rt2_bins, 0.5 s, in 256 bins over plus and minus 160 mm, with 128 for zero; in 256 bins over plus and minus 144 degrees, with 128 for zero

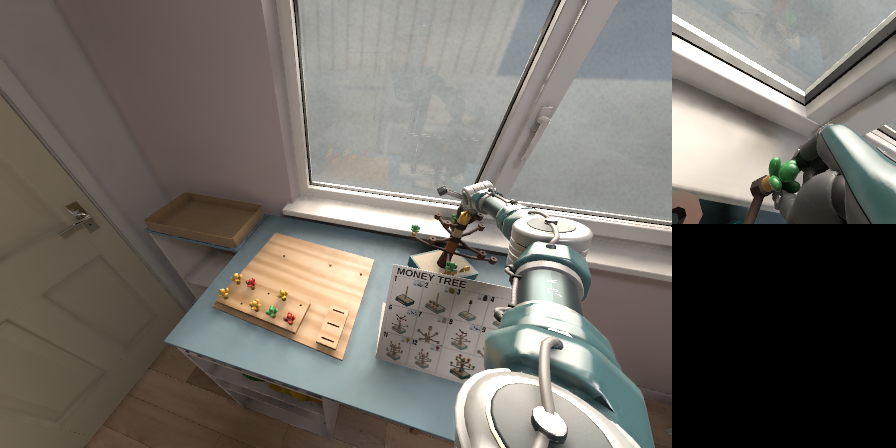R 459 -786 1058, -1 -2 -100, 45 -89 1, 0, tips 15 44 120, 17 52 120, 7 45 63, -10 43 56, -22 42 51. Base. Head -30 40. Camera 123 -46 1615, 66 -38 -64, -50 -87 0

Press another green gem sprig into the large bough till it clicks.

0 127 129 124 128 128 128 255 128 129 127 128 127 128 128 128 128 128 128 128 128 128 128 128 128 128 128 128
